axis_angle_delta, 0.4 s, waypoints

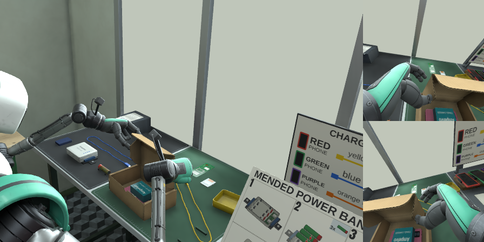R 571 -100 157, 30 71 -64, 93 -37 2, 43, tips 15 16 124, 24 75 125, 6 73 125, -10 40 66, -22 39 59. L 592 123 159, 18 -75 -64, -97 -23 -2, 44, tips 15 -15 124, 24 -75 125, 6 -73 125, -10 -40 66, -21 -39 59. Base. Camera -108 -773 751, 67 63 -40, 70 -71 5

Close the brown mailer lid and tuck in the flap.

right position: 1.3 0.3 0.2; rotation: -0.07 -0.27 0.96 16.9; gripper: 4.4; thumb: 0.1 -0.1 0.1; index: 0.0 -0.1 0.1; middle: 0.0 0.0 0.0; ring: 0.0 0.0 0.0; little: 0.0 0.0 0.0
left position: 1.2 -0.6 0.1; rotation: 0.04 -0.27 -0.96 16.7; gripper: 4.3; thumb: 0.0 -0.1 0.1; index: 0.0 0.2 0.0; middle: 0.0 0.0 0.0; ring: 0.0 0.0 0.0; little: 0.0 0.0 0.0
